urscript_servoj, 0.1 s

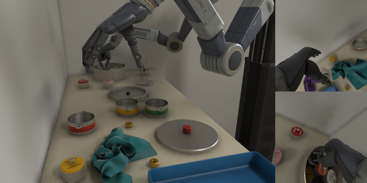R joints 51 39 -33 67 19 -61 3, 577 -486 95, 3 -1 -100, 92 -39 3, 1, tips 15 35 125, 16 59 125, 7 44 64, -10 42 58, -22 41 52. L joints 21 52 1 81 13 -96 -16, 602 350 286, 3 0 -100, -100 0 -3, 96, tips 15 12 123, 21 -106 124, 4 -106 125, -13 -107 122, -28 -104 102. Torso joints 710. Base. Camera 658 868 404, -19 -92 -34, -98 21 -3
servoj([0.8975, 0.6836, -0.5766, 1.1633, 0.3298, -1.0688, 0.0439]) # right
rq_move(252) # right
set_thumb([0.015, 0.035, 0.125]) # right
set_index([0.016, 0.059, 0.125]) # right
set_middle([0.007, 0.044, 0.064]) # right
set_ring([-0.010, 0.042, 0.058]) # right
set_little([-0.022, 0.041, 0.052]) # right
servoj([0.3605, 0.9059, 0.0205, 1.4224, 0.2232, -1.6840, -0.2791]) # left
rq_move(0) # left
set_thumb([0.015, 0.012, 0.123]) # left
set_index([0.021, -0.106, 0.124]) # left
set_middle([0.004, -0.106, 0.125]) # left
set_ring([-0.013, -0.107, 0.122]) # left
set_little([-0.028, -0.104, 0.102]) # left
set_torso([0.710])
set_base([0.000, 0.000, 0.0000])

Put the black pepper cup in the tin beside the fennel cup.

servoj([0.9061, 0.6637, -0.6033, 1.1120, 0.3326, -0.9919, 0.0411]) # right
rq_move(255) # right
set_thumb([0.015, 0.043, 0.123]) # right
set_index([0.016, 0.052, 0.123]) # right
set_little([-0.021, 0.042, 0.052]) # right
servoj([0.3608, 0.9064, 0.0205, 1.4228, 0.2233, -1.6850, -0.2792]) # left
set_base([0.000, 0.000, -0.0001])
